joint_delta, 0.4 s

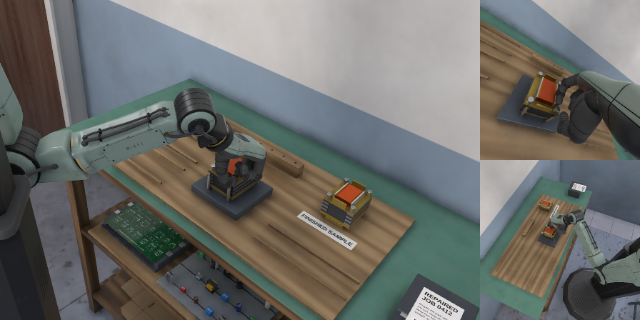R joints 90 3 110 15 -79 -24, 149 -495 93, 0 -1 -100, 43 -90 1, 0, tips 12 42 128, 34 70 130, 8 53 84, -13 50 75. Torso joints 752. Base. Camera -632 -325 744, 79 -18 -59, -15 -98 9

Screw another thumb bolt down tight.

R493493504498500500501t507512497i496488497m500500500r500500500 B500500500
